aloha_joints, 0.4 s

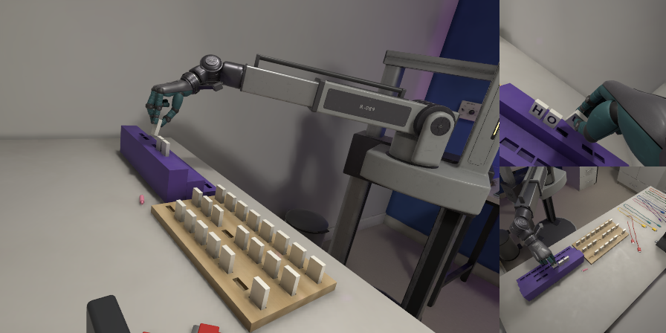R joints 57 93 200 46 -56 -53, 590 -587 982, 35 0 -94, 90 -27 33, 5, tips 16 38 121, 23 59 122, 6 56 122, -8 28 64, -17 31 56. Torso joints 596. Base. Camera 1192 92 1200, -81 -49 -33, -56 81 17
[0.998, 1.623, 0.200, 0.804, -0.985, -0.922, 0.06, 0.016, 0.038, 0.121, 0.023, 0.059, 0.122, 0.006, 0.056, 0.122, -0.008, 0.028, 0.064, -0.017, 0.031, 0.056, 0.596, 0.000, 0.000, 0.000]

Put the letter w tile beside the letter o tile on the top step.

[0.997, 1.591, 0.198, 0.815, -0.960, -0.948, 0.00, 0.016, 0.052, 0.115, 0.022, 0.054, 0.121, 0.005, 0.047, 0.118, -0.008, 0.028, 0.063, -0.016, 0.031, 0.057, 0.596, 0.000, 0.000, 0.000]
